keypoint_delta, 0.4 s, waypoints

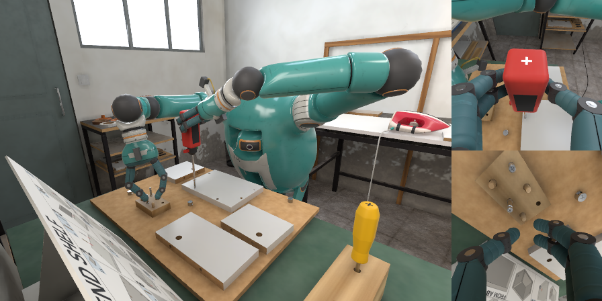R -211 312 572, 19 97 -17, 96 -14 25, 17, tips 0 -18 145, 12 17 147, -12 16 146. L -105 147 682, -66 49 57, 66 2 75, 35, tips 0 26 145, 12 -27 146, -12 -27 146. Base. Camera 391, -1 32 95, 100 3 0

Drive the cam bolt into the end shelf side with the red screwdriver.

R500500499t500500500i500500500m500500500 L500507499493502491511503513t500470487i500527490m500526491
